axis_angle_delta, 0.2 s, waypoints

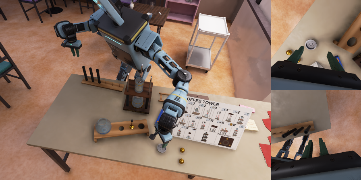R 376 -201 260, 0 0 -100, 49 -87 0, 21. L 436 662 115, -1 1 -100, -46 -89 0, 80. Base. Camera 867 776 993, -53 -41 -74, -65 76 5

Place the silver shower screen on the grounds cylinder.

right position: 0.0 0.0 0.0
left position: -0.1 1.4 -1.5; rotation: -0.09 -0.08 0.99 8.6
base: 0.0 0.0 0.0
